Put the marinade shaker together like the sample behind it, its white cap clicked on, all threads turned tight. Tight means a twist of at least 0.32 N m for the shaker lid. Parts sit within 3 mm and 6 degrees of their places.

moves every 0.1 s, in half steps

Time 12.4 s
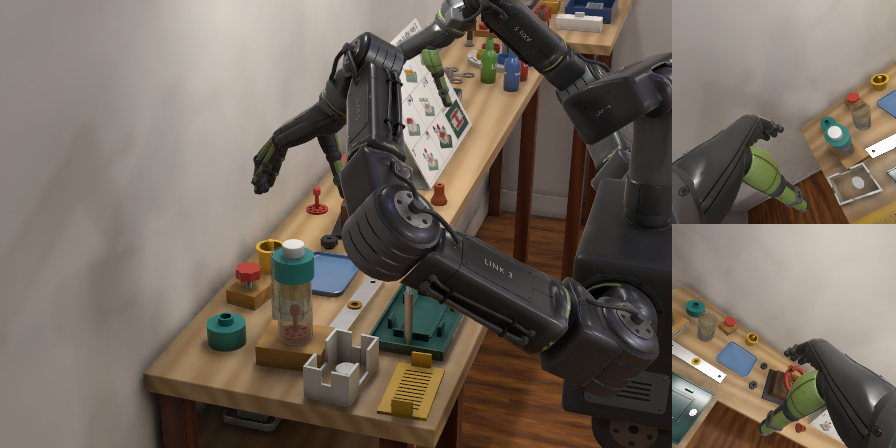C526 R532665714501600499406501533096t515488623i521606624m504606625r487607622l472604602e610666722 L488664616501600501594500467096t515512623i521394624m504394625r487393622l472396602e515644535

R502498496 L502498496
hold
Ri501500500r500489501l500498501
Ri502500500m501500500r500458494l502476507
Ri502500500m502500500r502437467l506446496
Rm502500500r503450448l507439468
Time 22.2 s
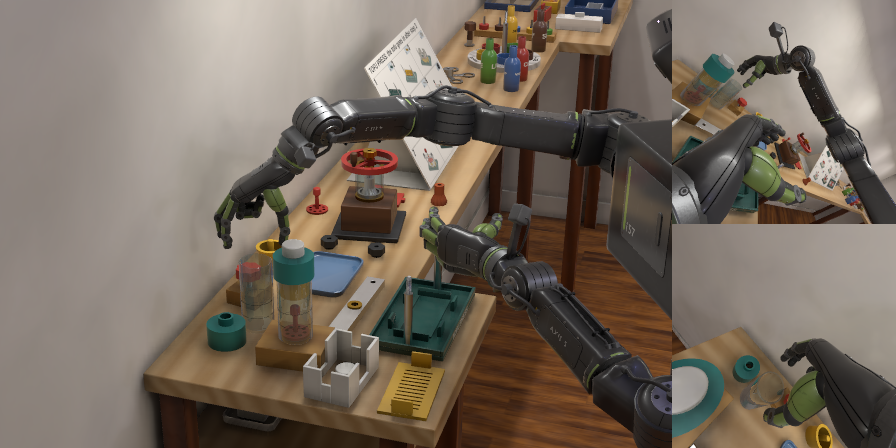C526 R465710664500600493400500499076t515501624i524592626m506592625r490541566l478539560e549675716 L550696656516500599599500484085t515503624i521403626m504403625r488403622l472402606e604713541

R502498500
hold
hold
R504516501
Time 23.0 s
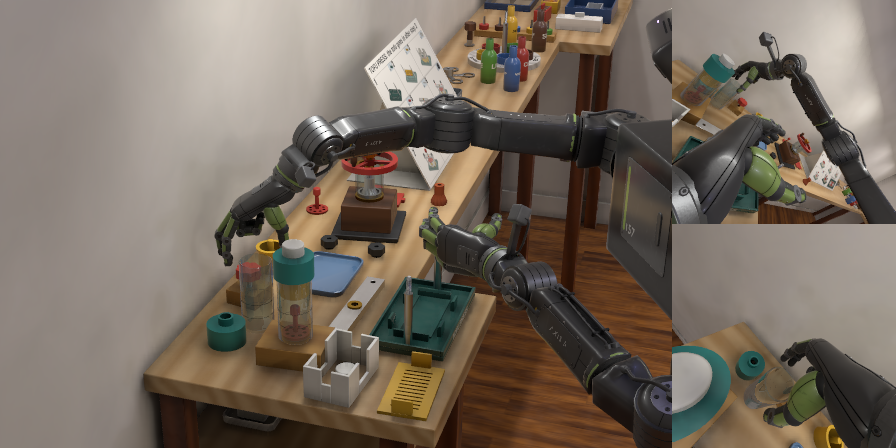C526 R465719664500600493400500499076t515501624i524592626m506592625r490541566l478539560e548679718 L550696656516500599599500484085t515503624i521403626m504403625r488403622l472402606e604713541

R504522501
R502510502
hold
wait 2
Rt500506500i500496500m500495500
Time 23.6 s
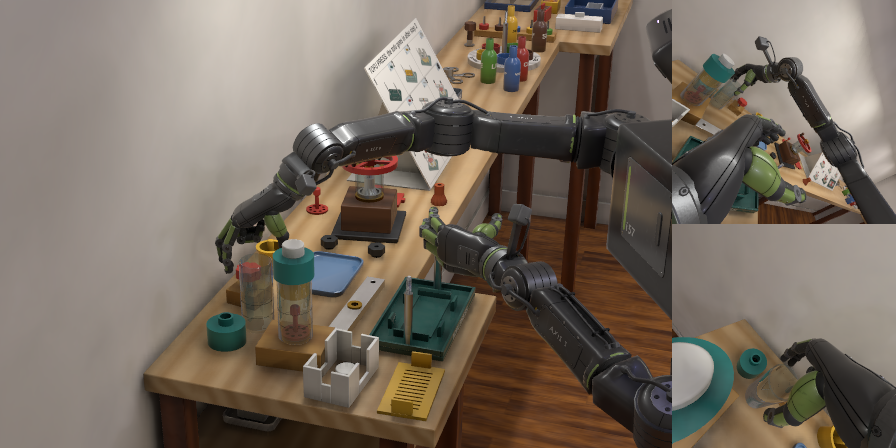C526 R465721664500600493400500499076t515501624i524592626m506592625r490541566l478539560e548680718 L550696656516500599599500484085t515503624i521403626m504403625r488403622l472402606e604713541

hold
Rt500506500i500496500m500495500
Rt500505500i500496500m500495500
Rt500505500i500496500m500495500
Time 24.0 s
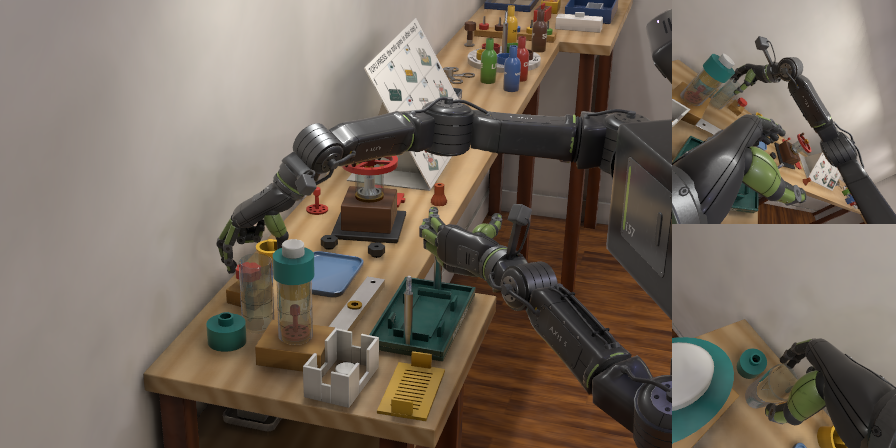C526 R465721664500600493400500499063t515508624i524587626m506586625r490541566l478539560e548680718 L550696656516500599599500484085t515503624i521403626m504403625r488403622l472402606e604713541

Rt500505500i500496500m500495500
Rt500505500i500496500m500495500
Rt500504500i500496500m500495500
Rt500504500i500495500m500495500
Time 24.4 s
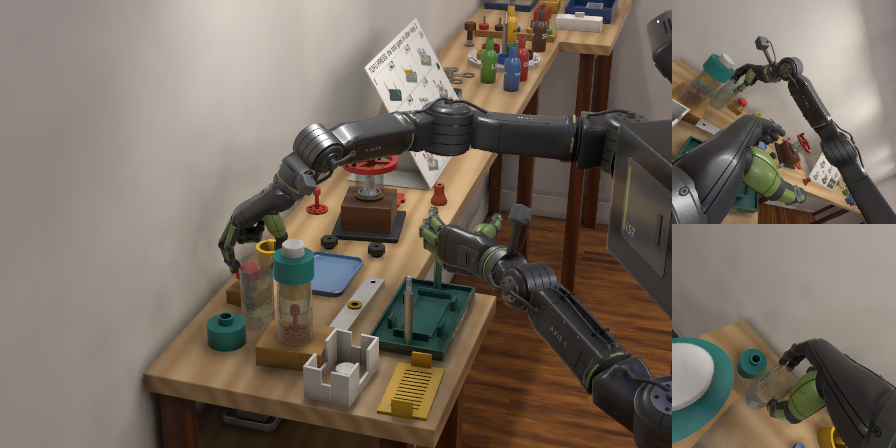C526 R465721664500600493400500499053t515513624i524582626m506581626r490541566l478539560e548680718 L550696656516500599599500484085t515503624i521403626m504403625r488403622l472402606e604713541

Rt500499500i500495500m500500499
Ri500495500
Rt500501500i500499500m500499500
Rt500509500i500498500m500495500r500500499l501500499
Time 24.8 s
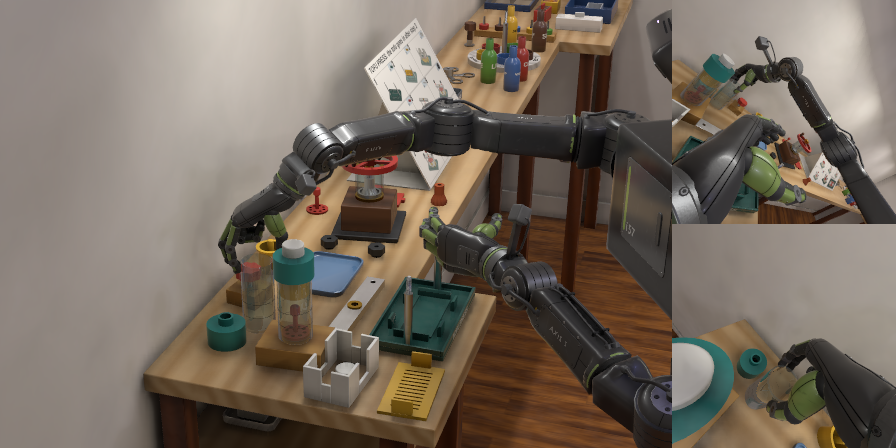C526 R465721664500600493400500499052t515512624i524578626m506580625r490541566l478539560e548680718 L550696656516500599599500484085t515503624i521403626m504403625r488403622l472402606e604713541

Rt501516498i499495499m500492499r500500497l501500497
Rt501519497i499492499m500491498
Rr500500497l501500497
R502488502i499490499m500489498r500500497l501500497
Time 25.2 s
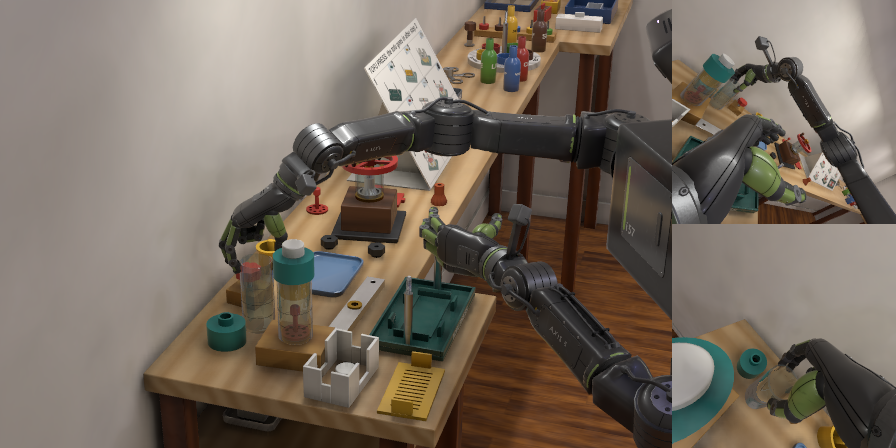C526 R465721664500600493400500499049t516515624i524578626m506579625r490540563l479539556e548680718 L550696656516500599599500484085t515503624i521403626m504403625r488403622l472402606e604713541

R502468502
R511450502t501518498r500500497l500500498
R523442506m500490498r500500497l500500498
R541436511
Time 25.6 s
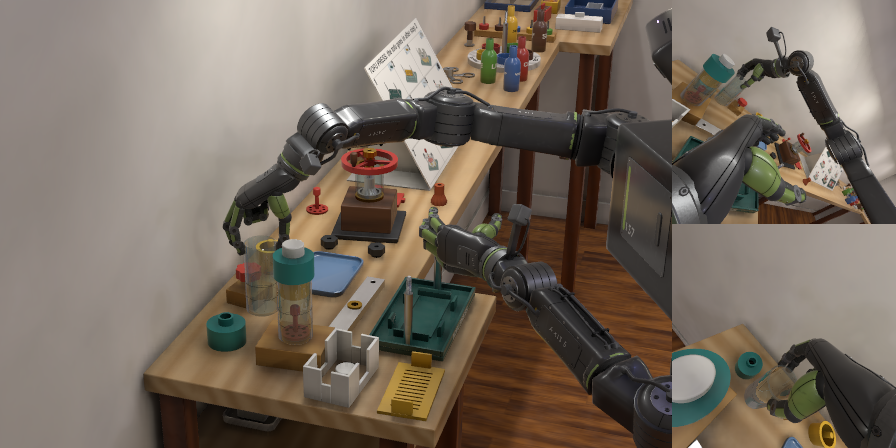C526 R468711664499600493400499499049t515514625i524577626m506578625r491540559l479539554e549676719 L550696656516500599599500484085t515503624i521403626m504403625r488403622l472402606e604713541

R562428515t501519497i499492499m500491498r499501497l500501498
R577426518
R585428520
R592434521500500498500
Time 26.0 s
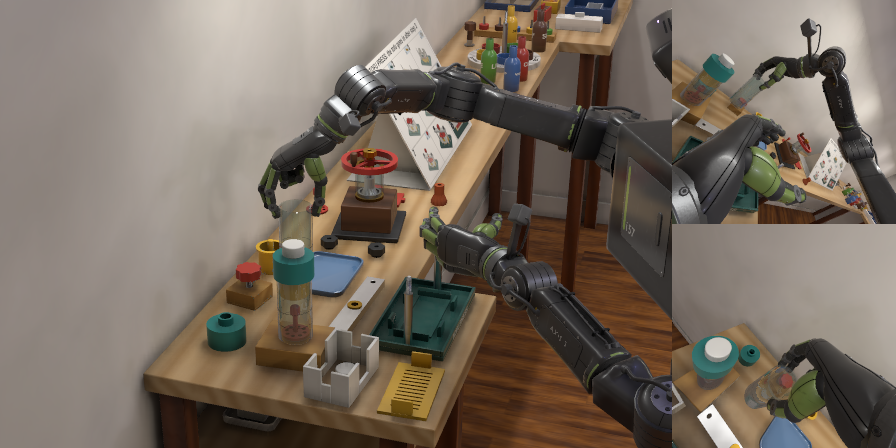C526 R484696668499600493400499499049t516514625i524577626m506579625r490541557l479540552e552669731 L550696656516500599599500484085t515503624i521403626m504403625r488403622l472402606e604713541

R596440520r500501499l500501499
R597446520
R599452520
R604458521
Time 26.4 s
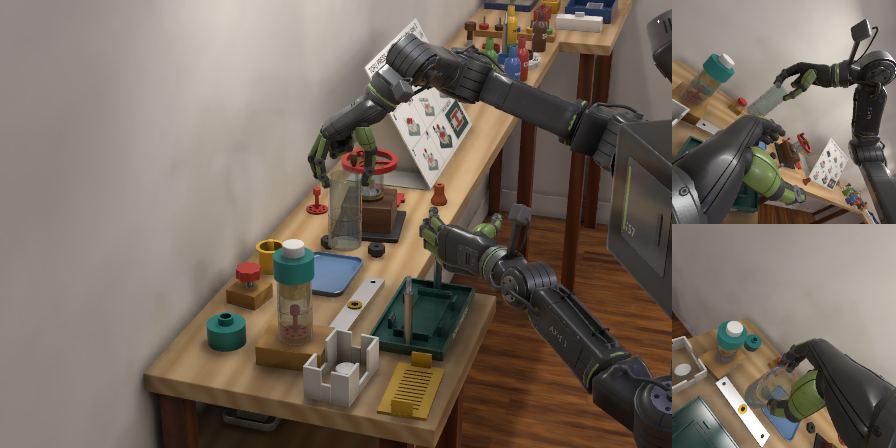C526 R505685672499600493400499499049t516514625i524577626m506579625r490542556l478541551e558664742 L550696656516500599599500484085t515503624i521403626m504403625r488403622l472402606e604713541

R607464518r500502499l500501500
R607474516
R610482514
R611490507e525478524
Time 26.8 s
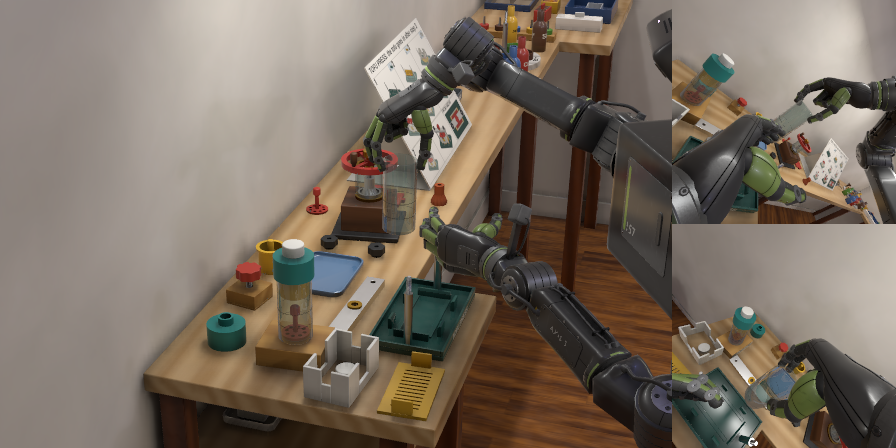C526 R527680676499600493400499499049t516514625i524577626m506579625r490543556l478542551e563661750 L550696656516501599599500484085t515503624i521403626m504403625r488403622l472402606e604713541

R612498501e530464519
R605504486e523458504
R593510466e515450483
R569512458502500498500e506454468
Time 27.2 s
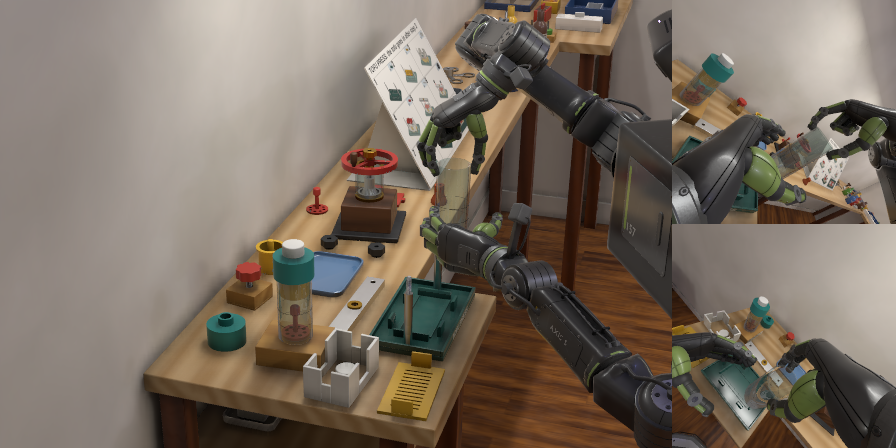C526 R546681673499600493400499499049t516514625i524577626m506579625r490543556l478542551e568652751 L550696656516501599599500484085t515503624i521403626m504403625r488403622l472402606e604713541

R540508462
R516502475
R507498484
hold
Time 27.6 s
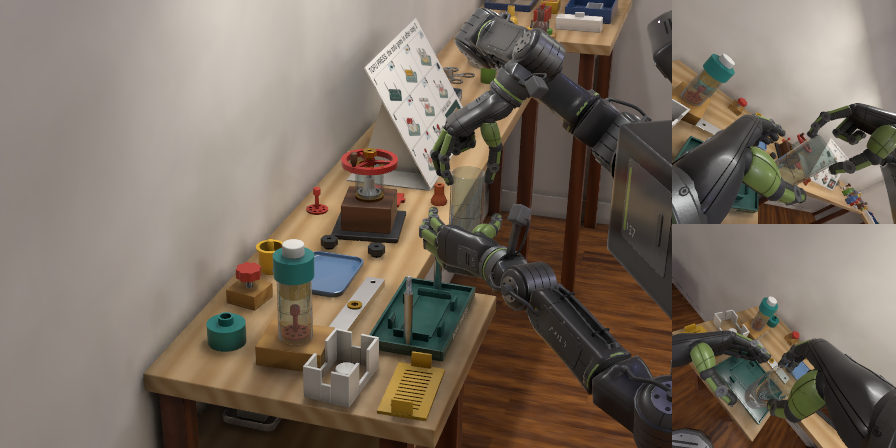C526 R552683666500600493400500499049t516514625i524577626m506579625r490543556l478542551e568648746 L550696656516500599599500484085t515503624i521403626m504403625r488403622l472402606e604713541

R504498499
R504498499
hold
hold
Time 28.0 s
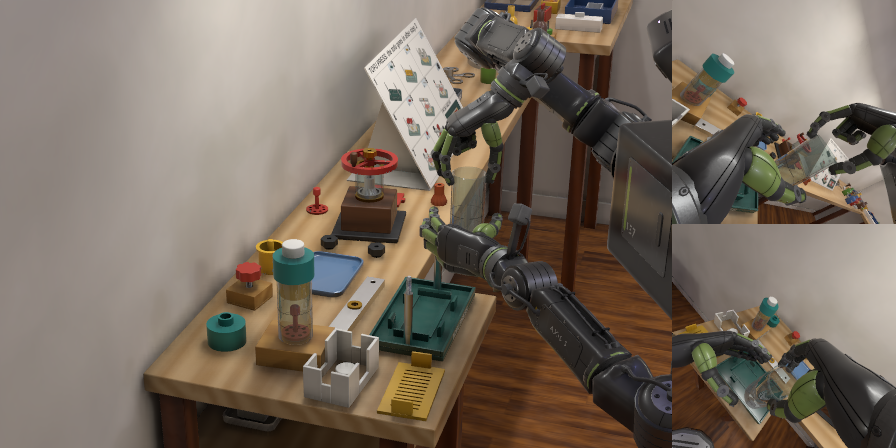C526 R552683666500600493400500499049t516514625i524577626m506579625r490543556l478542551e567647745 L550696656516500599599500484085t515503624i521403626m504403625r488403622l472402606e604713541

hold
L504502522t500495500i500504500m500505500r500505500l500501500
L506504542
L509502557t500495500i500504500m500505500r500505500
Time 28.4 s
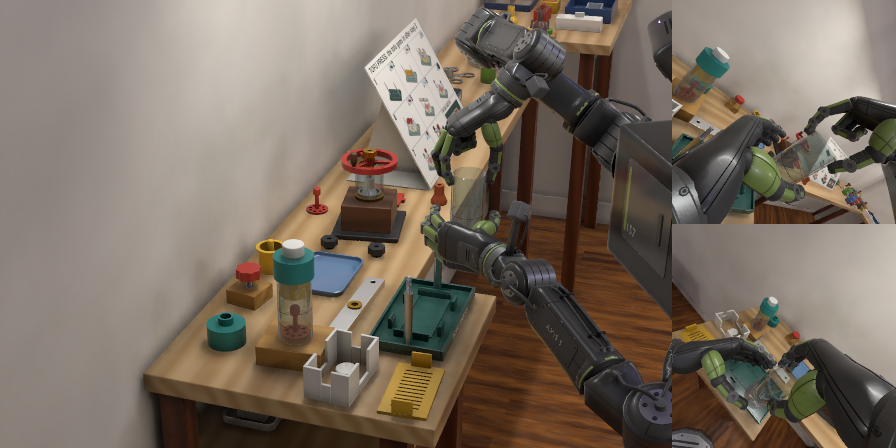C526 R552683666500600493400500499049t516514625i524577626m506579625r490543556l478542551e567647745 L550697662516501599599500484076t515499624i521407626m504407625r488407622l472403606e602718546

L510500563t500495500i500504500m500505500r500505500l501510504
L512500561t500495500m500505500r500505500l501515504
L510498551t500495500i500504500m500505500r500505500
L509498537t500496500i500504500m500505500r500505500l500506500
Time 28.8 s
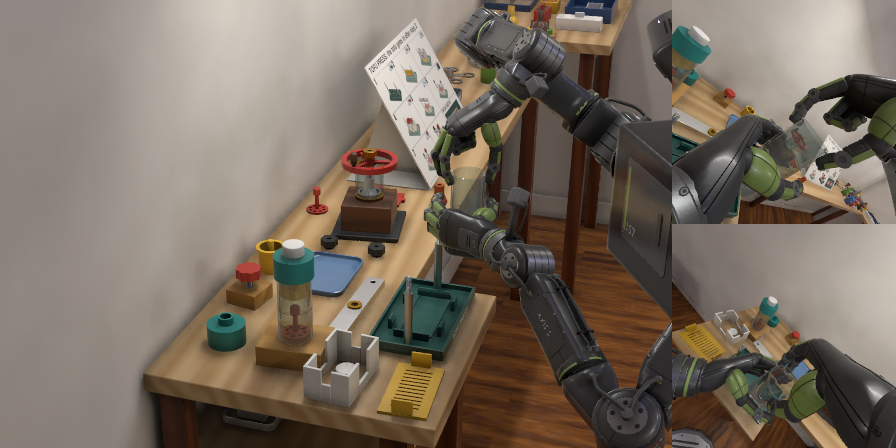C526 R552683666500600493400500499049t516514625i524577626m506579625r490543556l478542551e567647745 L552697674516500599599499484066t515493624i521411626m504413625r488413622l473418610e597729559

L507498527t500496500m500505500r500505500l500503500
L505498513t500496500i500504500m500505500r500505500l500503500
Lt500496500i500504500m500505500r500505500l500504500
Lt500496500i500504500m500505500r500505500
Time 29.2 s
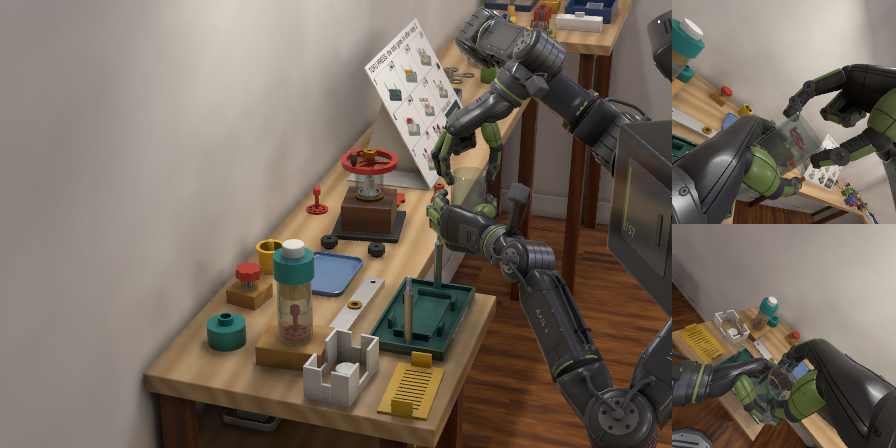C526 R552683666500600493400500499049t516514625i524577626m506579625r490543556l478542551e567647745 L553697677516500599599499484055t515489624i521416626m504420625r488419622l473422609e595731563

Lt500496500i500504500m500505500r500505500l500504500
Lt500496500i500505500m500505500r500505500l500504500
Lt500496500m500505500r500505500l500504500
Lt500496500i500505500m500505500r500505500l500504500
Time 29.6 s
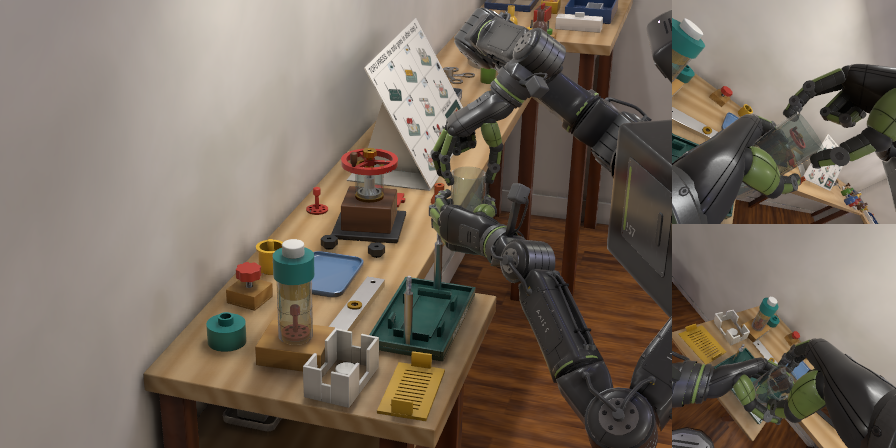C526 R552683666500600493400500499049t516514625i524577626m506579625r490543556l478542551e567647745 L553697676516500599599499484045t515484624i521421626m504426625r488425622l473426609e595731563

Lt500501500i500505500m500505500r500505500l500504500
Li500506500m500505500r500505500l500504500
Li500506500m500505500r500505500l500505500
Li500506500m500505500r500505500l500505500
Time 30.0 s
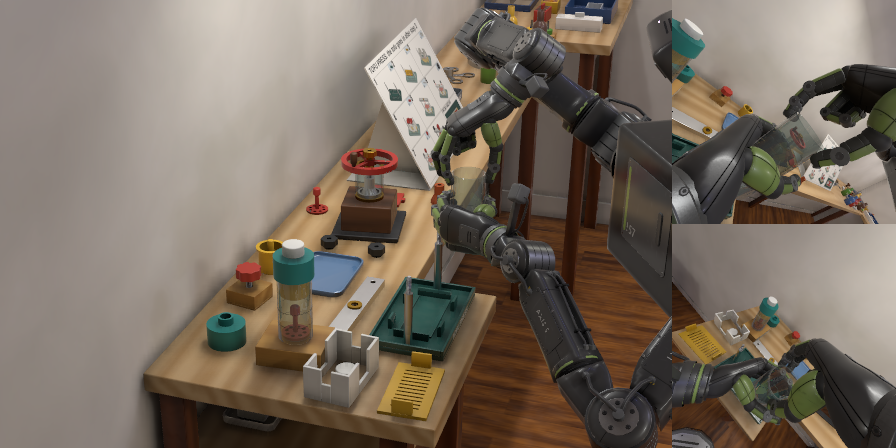C526 R552683666500600493400500499049t516514625i524577626m506579625r490543556l478542551e567647745 L553697676516500599599499484040t515486624i521429626m504432625r488432622l472431609e595732563

Li500506500m500505500r500505500l500499500
Li500506500m500505500r500505500l500498500
Li500506500m500505500r500505500
Li500506500m500505500r500505500
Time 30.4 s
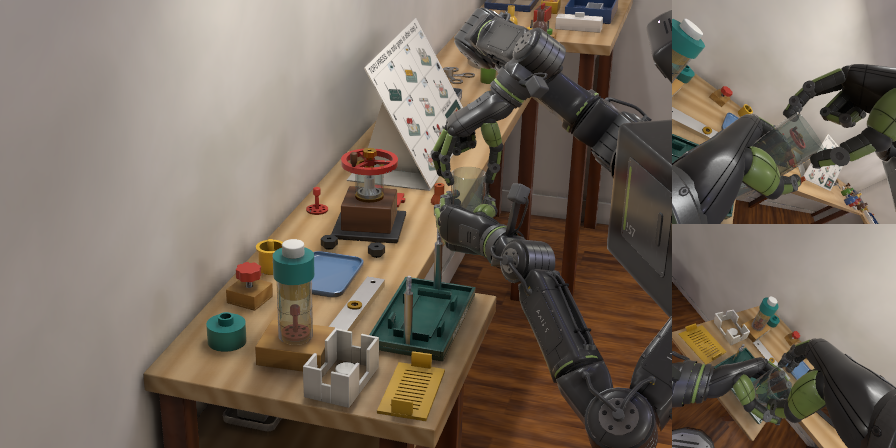C526 R552683666500600493400500499049t516514625i524577626m506579626r490543556l478542551e567647745 L553697676516500599599499484033t515486624i521436626m504439625r488438622l472430609e595731563

Rt500519497 Li500506500m500505500r500505500
Li500502500m500505500r500505500
Lm500505500r500505500
Lm500505500r500505500
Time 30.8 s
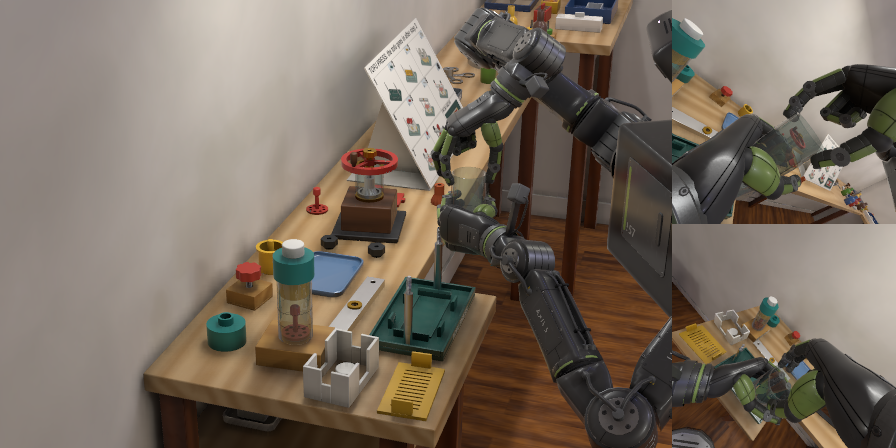C526 R552683666500600493400500499049t515514625i524577626m506579626r490543556l478542551e567647745 L553697676516500599599499484030t515486624i521438626m504445626r488444622l472430609e595731563

Lm500505500r500505500
Lt500487499i500507498m500501499l500501500
Lt502470493i499515494m500504496
Lt504456485i499522490m500508494r501506497l500502500
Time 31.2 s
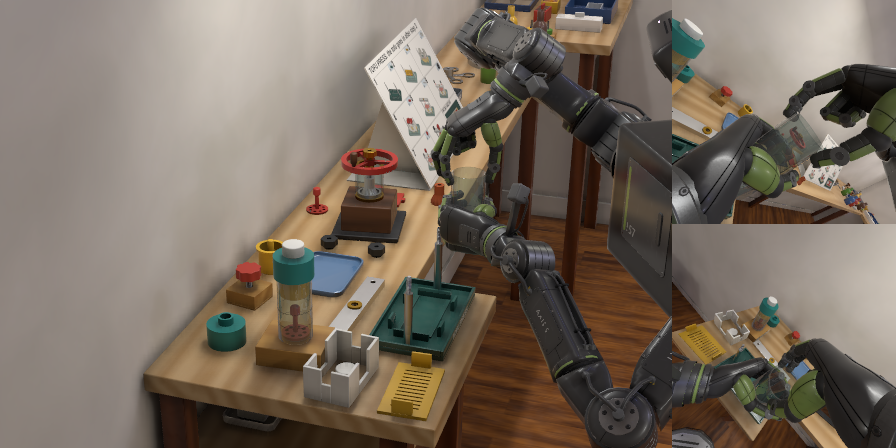C526 R552683666500600493400500499049t515514625i524577626m506579626r490543556l478542551e567647745 L553697676516500599599500484015t516477623i520443624m504450623r488447622l472431609e595731563

Lt504459484i499522490m500508495r501509496l501503499
L502498498t503464487i499518493r501509496l501505499
Lt502466488i499516494m500501500
L504498497l500503500
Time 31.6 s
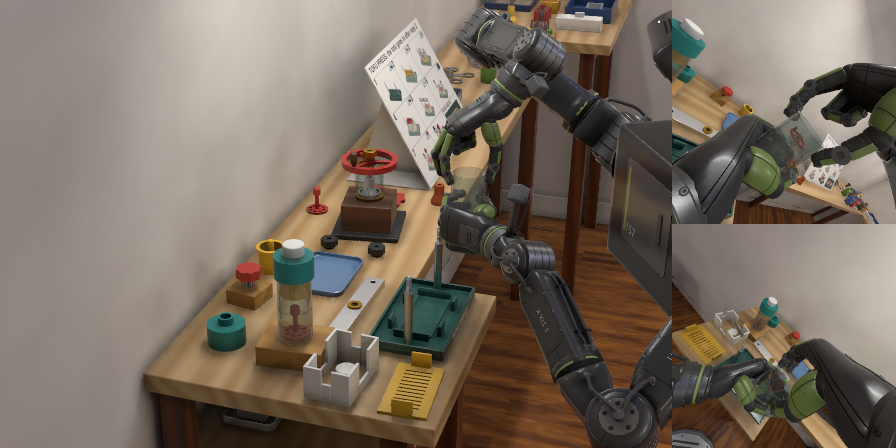C526 R552683666500600493400500499049t516515625i524578626m506579626r490543556l478542551e567647745 L553697676516500599599499484010t517475622i521445623m504455620r488450620l473434609e595732563

Lt501463486r501505498
hold
hold
Rt500509499i499495500m500494499 Lt503465487l500502500
R504492499t500499500i500499500m500499500
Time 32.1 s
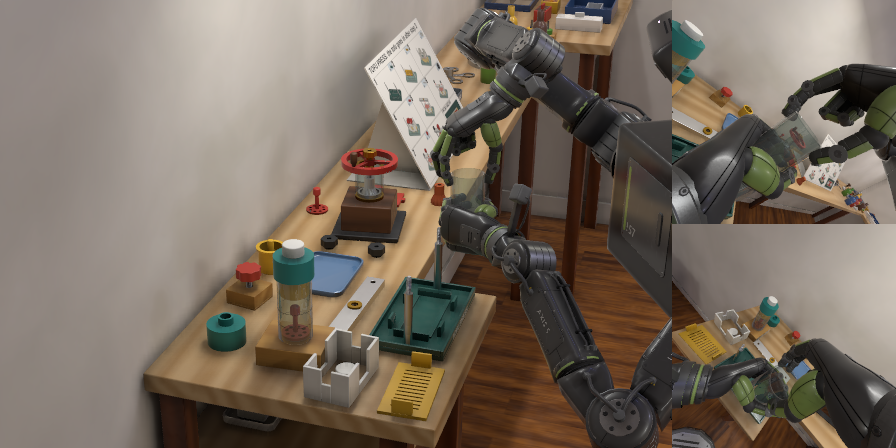C526 R552683666501600493400500499049t516515625i524579626m506580626r490543556l478542551e567648745 L553697676516501599599500484010t515475622i517445622m504455620r488451620l472435609e596732563

R504478499t500498500i500502500m500502500
R504462499t500496500i500504500m500504500
R502452502t500491500i500509499m500508499r500499502l500499501e519474503 Lm501501499l500503500
R498450511t500493500i500507499m500506499r500496504l501498505e529470511
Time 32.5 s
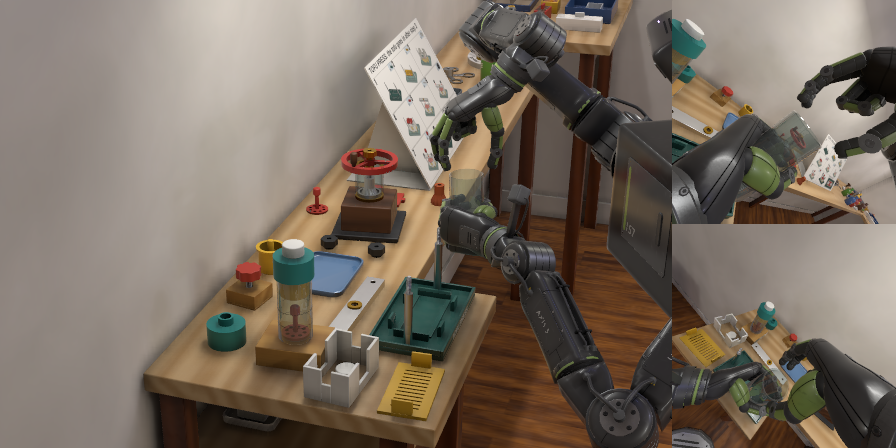C526 R552675667500600493400500499063t516508625i524586626m506586626r490543557l478541552e569644745 L553697676516500599599499484009t516474622i517445622m505455620r488452620l472436609e596732562

R484460532500506500500r500499505l500499503e525488526
R473474550500510500500r500499503l501499505e519506535
R477486539500508500500m500499500r500501504l501499504
Ri500499500
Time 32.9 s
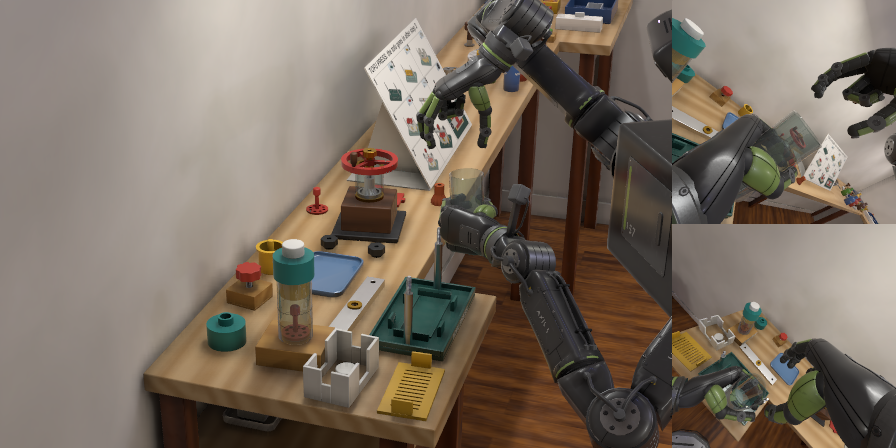C526 R547670675500600493400500504067t515506625i524588625m506588625r490541562l479539557e574644751 L553697676516500599599499484009t516475622i517445622m505455620r488452620l472437609e596732562

Rr500500503l500499502
R505498495500500502500l500500502 Lt501465487r500503499l501503500
R504498497r500500502
Rr500500502
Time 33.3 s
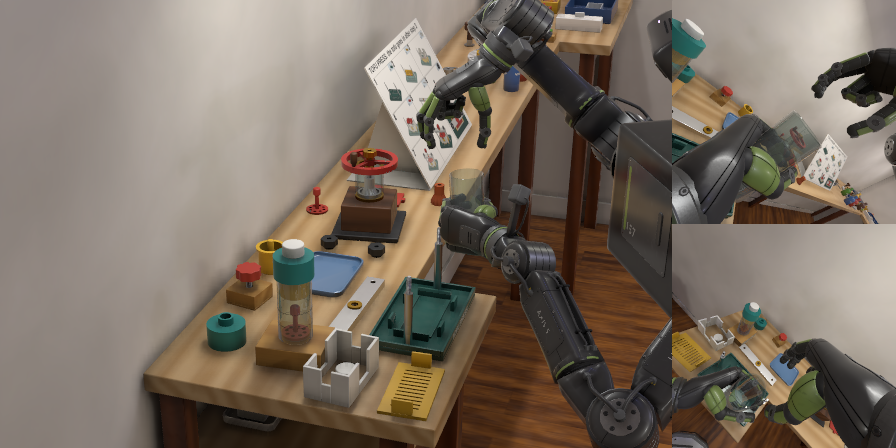C526 R547670674499600493400500504066t515506625i524587625m506587625r490541565l479539560e574644751 L553697676516500599599499484009t516475622i517445622m505455620r488452620l472437609e596732562

R499498506500502500500t500506500i500493500m500494500r500499502
R481496538500512500500t500512500i500487500m500488500r500499501e517504523 Lt500465487r501501500l501503499
R459496573500524500500i500487500m501488500e531508543
R450496591498528500500t499511500i500495500e527520548
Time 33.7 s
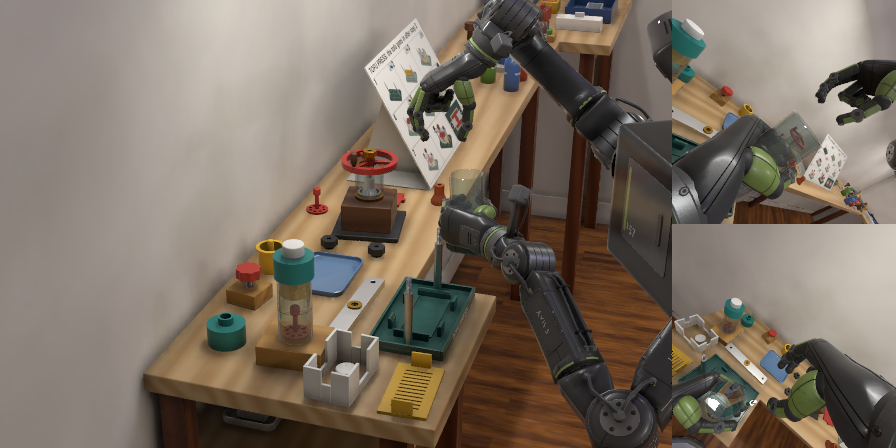C526 R541670685499600493401500516043t516517625i524574625m506576625r490540566l479539560e577645756 L553697676516500599599499484009t515475622i517445622m505455620r488451620l472438609e596732562

R449500593500528500500t499503500i500496500m500495500e518528543 Lr500504498
R448506591500530500500t500503500e515530538
R450510589500530500500t500500499i499499500m500499500e515530536
R452512589500528502500t501507499i499497500m500496499r500500499l500500499e514530532 L502498498r501502499l500502500
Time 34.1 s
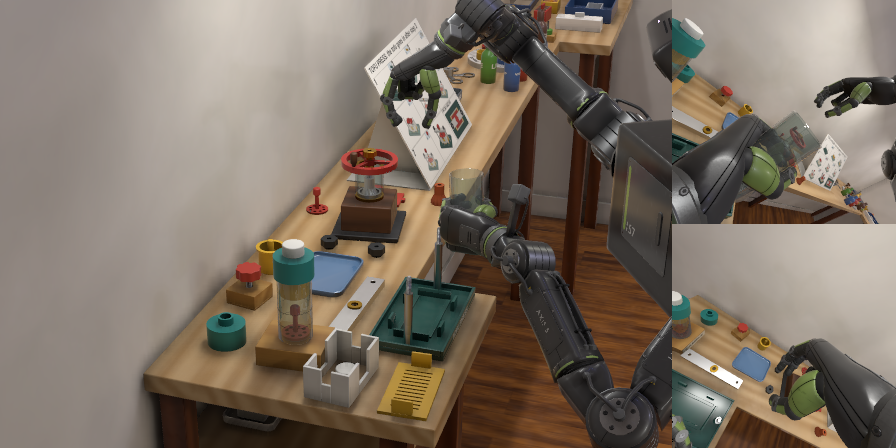C526 R529672705498600493407501537037t515520624i524572625m506572625r490540566l479539560e581651765 L553697676516500599599499484009t515475622i517445622m505455620r488452620l472438608e596732562

R452516589502528502500t500503500i500499500m500498500e513530528
R452520589502530500500t500508499i500496500m500496499r500500498l500500498e511530524
R454522588500530500500t500498500i500501500m500501500r500500501l501500500e508528521
R453524586500528502500i500501500r500500501e508528521
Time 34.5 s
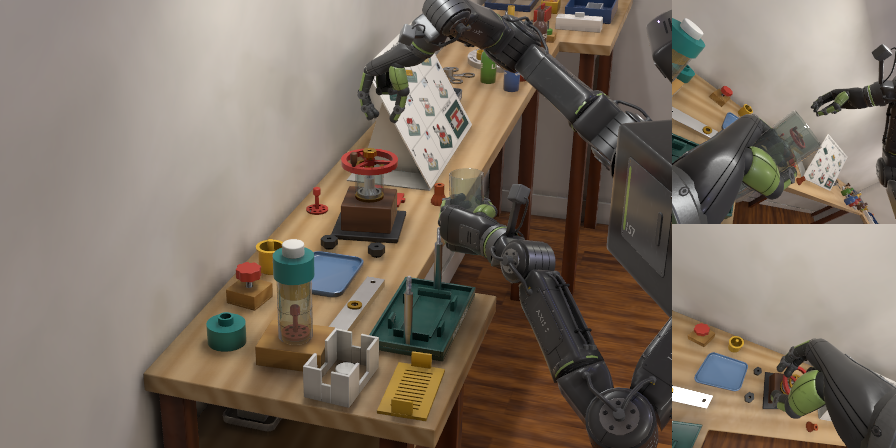C526 R518677725496600494417501556030t515525624i524570625m506570625r490540565l479539559e584657770 L553697676516500599599499484009t515475622i517445622m505455620r488452620l471438609e595732562

R453528586500528502500t500496501l500500501e507524517
R455532586500530502500
R455536586500530502500 Lt500465487r500502499l501503500
R457538584502528500500
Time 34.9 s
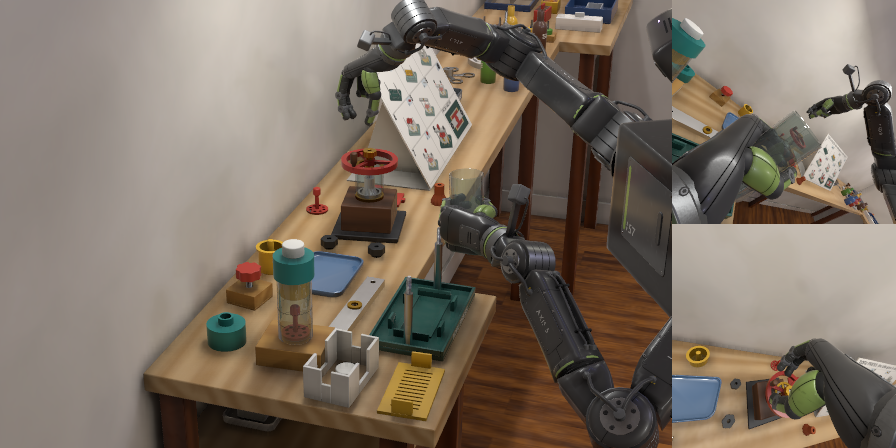C526 R508685745495600495431500573034t515522625i524571625m506571625r490540566l478539559e585663773 L553697676516500599599499484009t515475622i517445622m505455620r488452619l471437609e596731562

R458542581502528500500
R458546579500528502500
R460550579500530502500
R462556577500530502500
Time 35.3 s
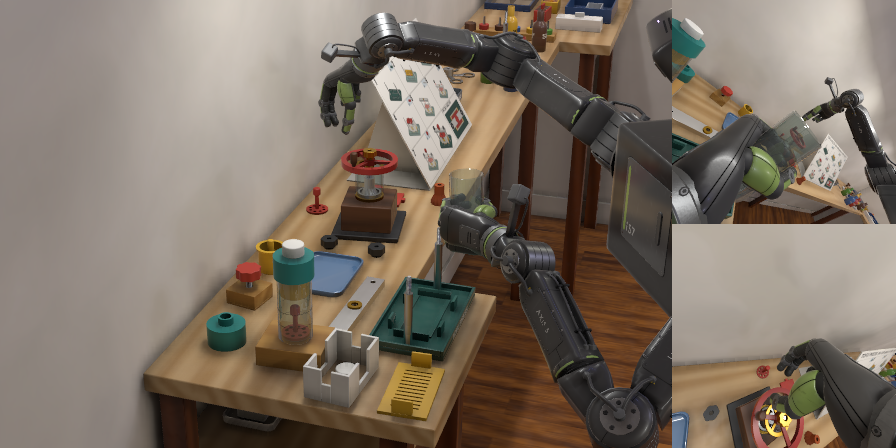C526 R498696763494600496449500586034t515522625i524571625m506571625r490540566l478539559e583667774 L553697676516500599599499484009t515475622i517445622m505455620r488452619l471437609e596731562

R465562572500528502500 Lt499465487r500501500l501504499
R468568565500528502500
R471574561502528502500
R477578549502524500500
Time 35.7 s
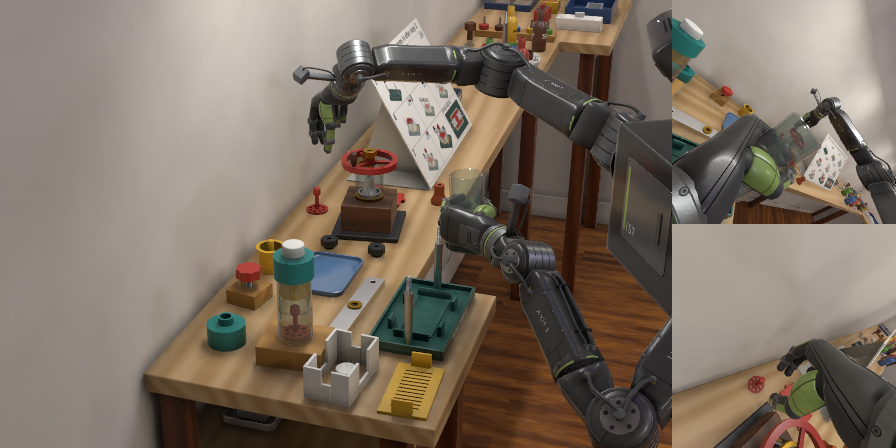C526 R491712777494600498467500595034t515522625i524571625m506571625r490540566l478539559e579671772 L553697676516500599599499484009t514475622i517445622m505455620r488451620l471438609e596731562

R482576536500518500500
R491554518500510502500
R499534506
R502516500
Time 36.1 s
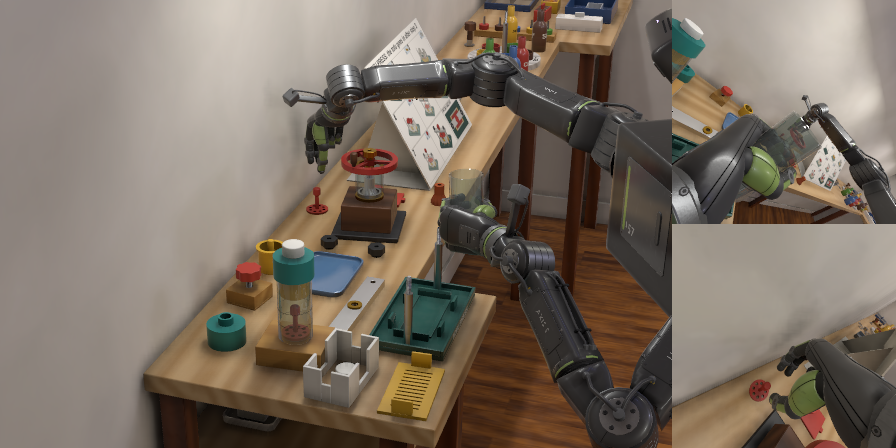C526 R489724781493600499473499596034t515522625i524571625m506571625r490540566l478539559e576675770 L553697676516500599599499484009t514475622i517445622m505455620r488451620l471438609e596731562

R504508497
hold
R502498500
R502498500
